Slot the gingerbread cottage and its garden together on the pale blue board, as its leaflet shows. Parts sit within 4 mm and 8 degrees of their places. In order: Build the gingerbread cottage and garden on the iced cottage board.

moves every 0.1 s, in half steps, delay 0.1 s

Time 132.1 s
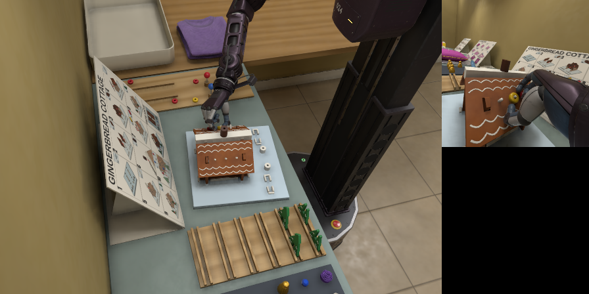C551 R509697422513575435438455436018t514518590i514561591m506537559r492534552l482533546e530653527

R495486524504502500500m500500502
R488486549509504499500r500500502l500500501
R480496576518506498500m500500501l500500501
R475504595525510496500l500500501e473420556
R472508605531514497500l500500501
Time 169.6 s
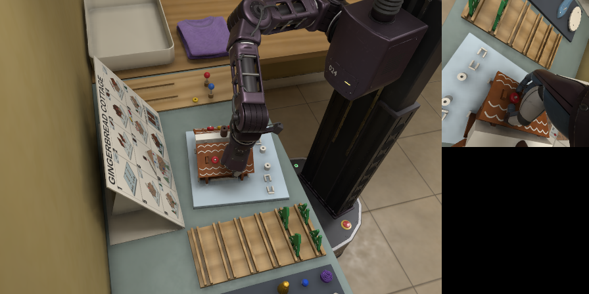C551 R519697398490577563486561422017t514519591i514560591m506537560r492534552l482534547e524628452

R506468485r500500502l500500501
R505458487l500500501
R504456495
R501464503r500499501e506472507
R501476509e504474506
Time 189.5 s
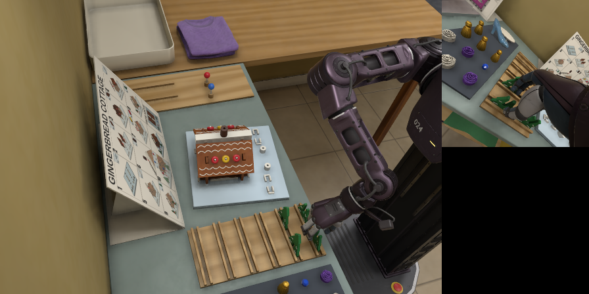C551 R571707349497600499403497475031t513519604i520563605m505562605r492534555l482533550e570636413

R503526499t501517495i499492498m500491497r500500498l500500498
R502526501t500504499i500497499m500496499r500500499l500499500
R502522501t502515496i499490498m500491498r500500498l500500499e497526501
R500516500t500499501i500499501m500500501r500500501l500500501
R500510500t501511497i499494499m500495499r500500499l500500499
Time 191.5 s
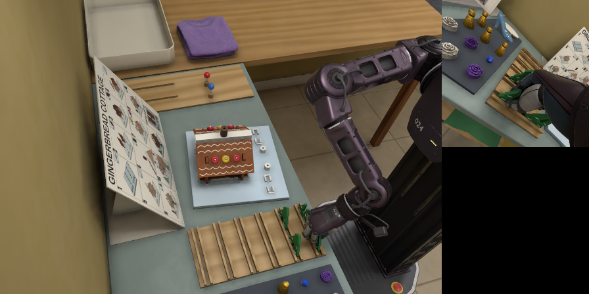C551 R571715349497600499403497475003t513531605i520546606m505547605r492534555l482533550e570643412

Rt502517494i498492497
Rt502516494i498492497r500500498l501500498
Rr500500498
Rm499493497r500500498l500500498
hold
R502486501r500500498l500500498
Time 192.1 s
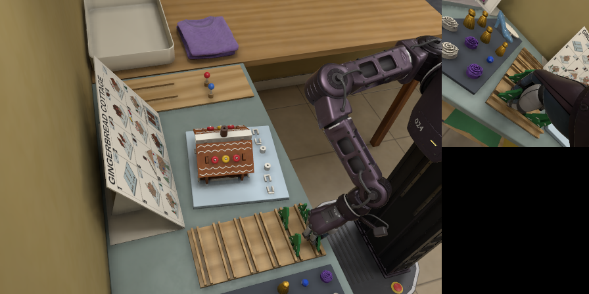C551 R571715349497600499403497475002t513532605i520547606m506547605r492534551l483533546e570643412

R502466501e502470501
R500442504e501446509
R498420512r500501498l500501499e502432518
R487428540502502501500e499420538
R473456573e501414556
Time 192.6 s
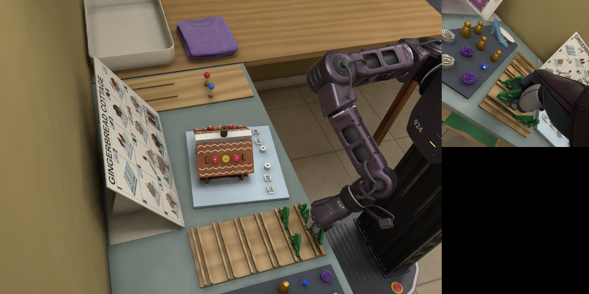C551 R570703351497600499403497475002t513532605i520547606m506547605r492534549l482533544e570633414

R465480596501504498500e495430577
R461490605501506498500e489460594
R463494606r499501499l500501499e492470597
R464498604501504498500e497476599
R464498602500506500500e500488603
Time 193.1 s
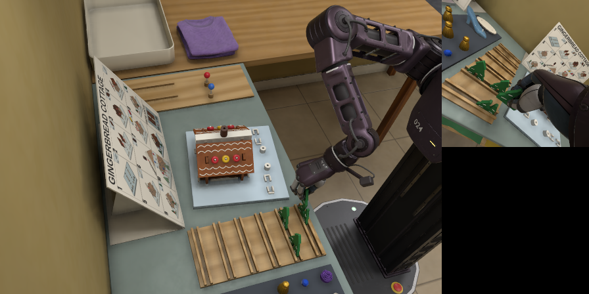C551 R561697375497600500402497478002t513532605i520547606m506547605r492535547l482534543e568618435

R462500603500506500500e505498606
R462504603e512504605
R462506603503504499500e516522617
R464508602503506499500e521550627
R464510602500506500500e532558627
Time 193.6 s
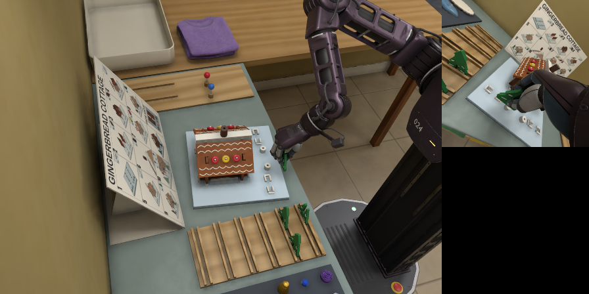C551 R551698402498600499402498482002t513532605i520547606m506547605r491535547l482535543e570618464

R462514601500504500500e543562620
R463520599502504501500e551570611
R469526589502504501500e550570589
R474532576e546558566
R481534553500502500500e530536539
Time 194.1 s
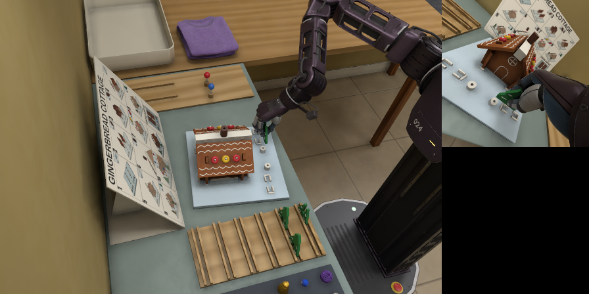C551 R541703430498600500401498486002t513532605i520547606m506547605r491535547l482535543e584638497

R490532526500502500500
R497522508
hold
hold
hold
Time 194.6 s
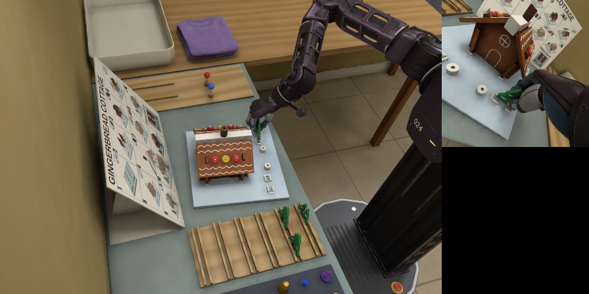C551 R539709436499600500401499487002t513532605i520547606m506547605r491535547l482535543e585641499

hold
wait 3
R501500496505500504500
R502500494511502506500
R502502494515502510500
R502502494517502511500
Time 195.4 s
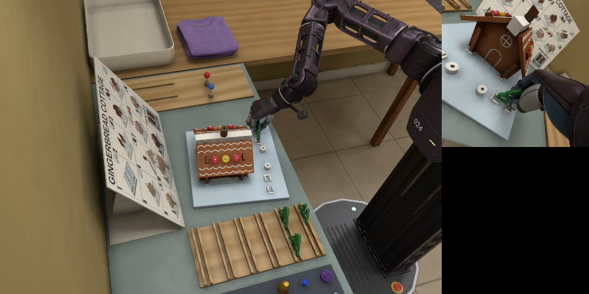C551 R539709436496600505401496488002t513532605i520547606m506547605r491535547l482535543e584641497

R504506495516502508500
R504506495511502506500
R503510499
R503510499
R501508496
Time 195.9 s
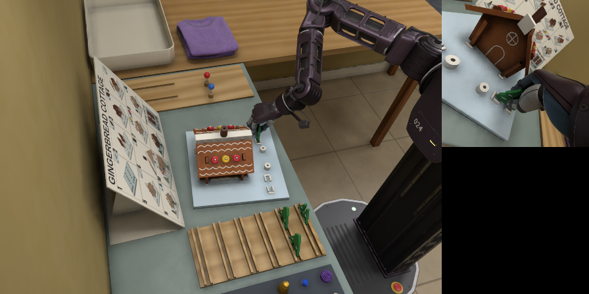C551 R539711435490599514401492488002t513532605i520547606m506547605r491535547l482535543e580642493

R502504494
R503502492
R503500492
R501502496494500498500
R500502500488500498500
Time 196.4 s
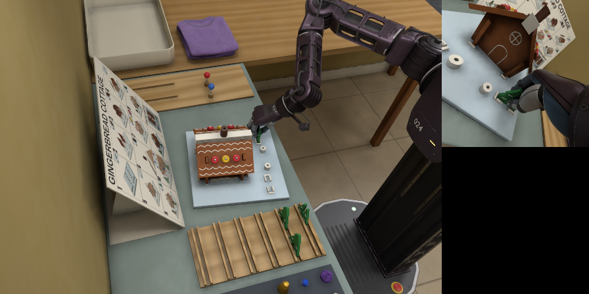C551 R539712434490599514401492488002t512532605i520547606m506547605r491535547l482535543e579643492

R500504504485500499500
R500504504485500499500
R500504504488500498500
R501504503492500499500
hold
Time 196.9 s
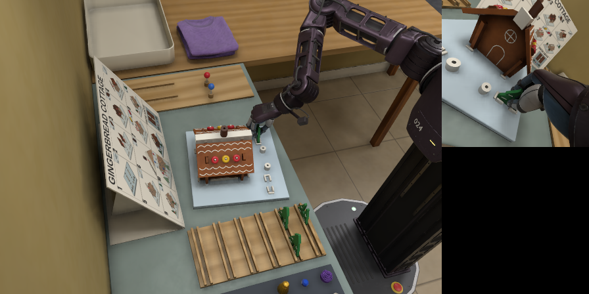C551 R539713435492600502401492489002t512532605i520547606m506547605r491535547l482535543e583644497

hold
Rt502512496i499494498m499495498r500501500
Rt501504499i500498499m500498499r500501500
Rt500499500i500501500m500501500r500499500
Rt500497500i500503500m500503500r500499500
Rt500495500i500505500m500505500
Rt500490500i500510500m500510500r500499503l500499503
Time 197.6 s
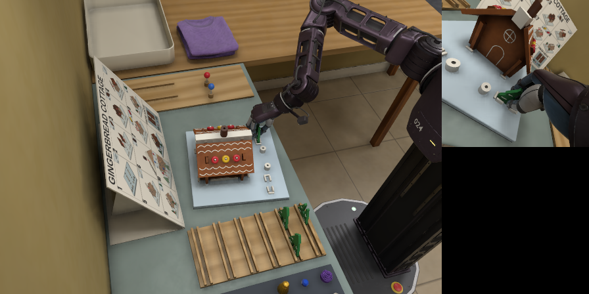C551 R539714435492600501401492489006t513530605i520548606m506549605r491535547l482535543e584644497

Rt500492500i500507500m500506500
Rt500496500r500499506l501498505
Rl500500503
Rr500499503l500500502
R501496498r500500502l500500501
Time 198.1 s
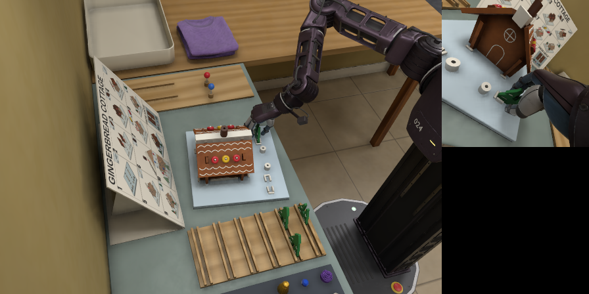C551 R539714435492600501401492489022t512522605i520557606m505557605r491534553l482533548e584644497

R501478498l501499502
R501458496e507478505
R509436482500498500500r500500501e503468499
R516428463e493462491
R527442433499496497500e472466466
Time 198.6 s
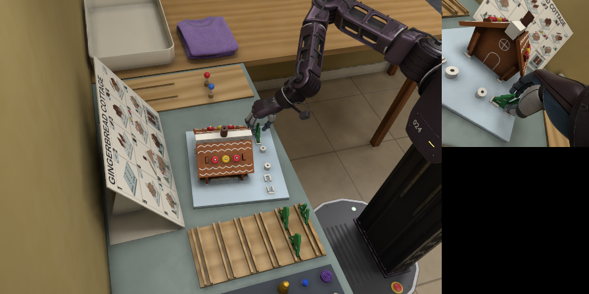C551 R539706434492600501401492489022t513522605i520557606m505557605r491533555l482533550e584641498

R536468409499494497500e453474438
R542484398501492498500e445476418
R543488394501492498500e446462399
R544492393499492497500e454444383
R543496396499494497500e466440374
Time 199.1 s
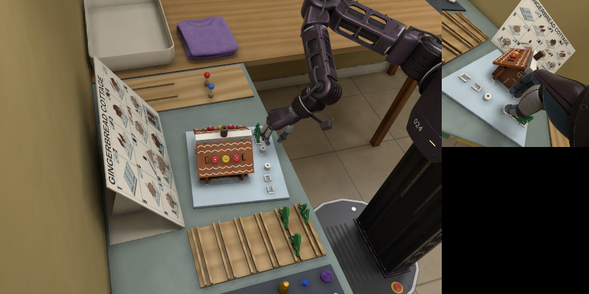C551 R548697412493600500402494484022t513522605i520557606m505557605r492533555l482533550e573632480

R545498397501492498500e478446370
R545500397501492498500e487458374
R543504394499492497500e499462371
R542506398499494497500e505478382
R540512410499494497500e506500402
